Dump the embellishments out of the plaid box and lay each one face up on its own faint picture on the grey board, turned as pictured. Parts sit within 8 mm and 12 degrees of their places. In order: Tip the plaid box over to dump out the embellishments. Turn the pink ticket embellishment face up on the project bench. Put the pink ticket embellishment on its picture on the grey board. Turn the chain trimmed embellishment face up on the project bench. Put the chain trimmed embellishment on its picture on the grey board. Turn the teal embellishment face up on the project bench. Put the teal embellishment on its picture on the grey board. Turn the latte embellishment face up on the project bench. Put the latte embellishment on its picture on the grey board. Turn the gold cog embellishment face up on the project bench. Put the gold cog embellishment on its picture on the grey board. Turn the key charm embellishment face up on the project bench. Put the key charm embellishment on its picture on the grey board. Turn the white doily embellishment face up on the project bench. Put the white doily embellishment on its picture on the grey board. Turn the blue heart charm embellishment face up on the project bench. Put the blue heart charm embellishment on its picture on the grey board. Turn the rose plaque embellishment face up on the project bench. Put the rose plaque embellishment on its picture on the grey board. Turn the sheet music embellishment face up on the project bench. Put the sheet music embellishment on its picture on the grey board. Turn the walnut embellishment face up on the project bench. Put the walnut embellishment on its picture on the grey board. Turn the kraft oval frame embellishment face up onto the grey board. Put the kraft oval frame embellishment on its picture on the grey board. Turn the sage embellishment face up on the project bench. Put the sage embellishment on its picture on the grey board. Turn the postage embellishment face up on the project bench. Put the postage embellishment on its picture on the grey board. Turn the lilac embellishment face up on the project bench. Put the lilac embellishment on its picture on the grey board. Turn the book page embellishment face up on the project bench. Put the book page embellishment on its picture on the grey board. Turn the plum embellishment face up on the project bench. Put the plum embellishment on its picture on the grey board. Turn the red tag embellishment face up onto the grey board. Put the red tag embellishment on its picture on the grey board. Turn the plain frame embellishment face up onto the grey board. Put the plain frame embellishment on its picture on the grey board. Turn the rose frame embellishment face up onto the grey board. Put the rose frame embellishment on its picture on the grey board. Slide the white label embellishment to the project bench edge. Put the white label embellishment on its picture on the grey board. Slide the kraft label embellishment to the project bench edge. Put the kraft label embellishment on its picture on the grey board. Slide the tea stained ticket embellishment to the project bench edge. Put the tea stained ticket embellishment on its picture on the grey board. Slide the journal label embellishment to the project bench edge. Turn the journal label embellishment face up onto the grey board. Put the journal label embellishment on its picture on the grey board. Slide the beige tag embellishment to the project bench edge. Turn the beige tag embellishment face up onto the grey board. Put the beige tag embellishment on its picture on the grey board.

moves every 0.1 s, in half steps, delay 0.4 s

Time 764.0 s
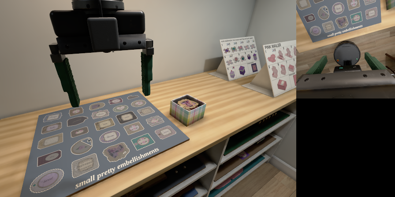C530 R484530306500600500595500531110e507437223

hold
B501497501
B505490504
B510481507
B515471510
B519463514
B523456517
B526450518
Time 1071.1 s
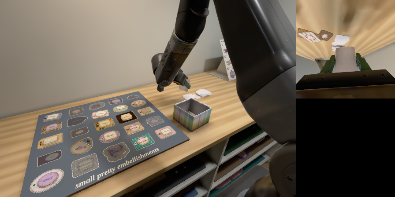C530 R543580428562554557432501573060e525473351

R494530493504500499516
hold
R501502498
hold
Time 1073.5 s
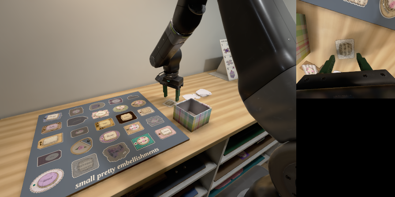C530 R528594418504600504425500566059e535470352

hold
R501498498500500500497
R499502496
R494510491
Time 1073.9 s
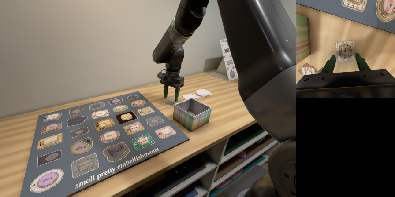C530 R528594418500600500424500566057e535470353

R491516490
R492518492
R494518493
R499512496
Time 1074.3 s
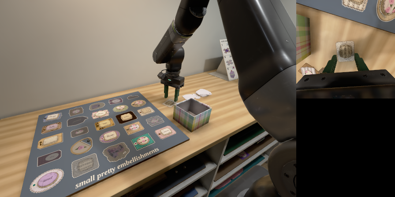C530 R528595418500600500424500565051e535470353

R499506498
hold
hold
R501498498500500500497
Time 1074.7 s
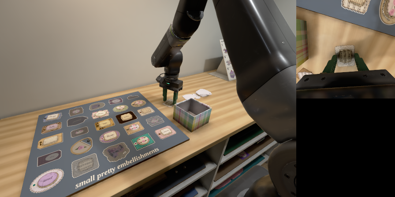C530 R526599416500600500424500565051e534472354

hold
hold
hold
R499500498502500499497
hold
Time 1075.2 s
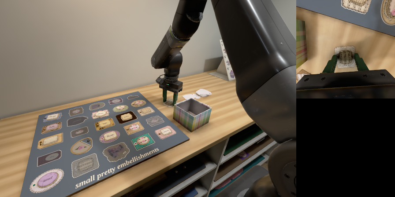C530 R526600416500600500424500565051e533472354

R499498498500500500497
hold
R500500500500500500497
hold
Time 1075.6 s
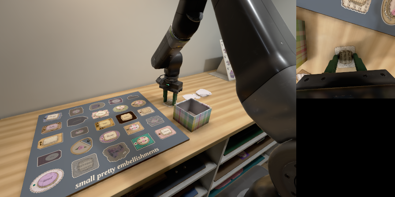C530 R526600416500600500424500566045e533472354

R501498498500500500497
hold
R499500498500500500497
hold
